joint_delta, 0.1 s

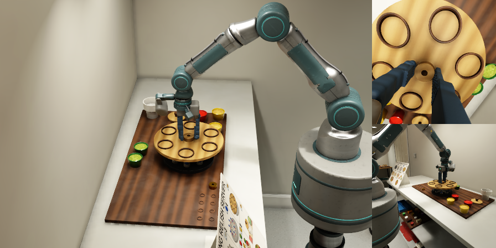R joints 2 36 97 0 47 79, 608 -24 982, 0 0 -100, 99 14 0, 41. Torso joints 230. Base. Camera 414 1546 2026, 10 -84 -53, -99 -11 0

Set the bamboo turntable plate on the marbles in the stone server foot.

R499502499500500501460 B500500500
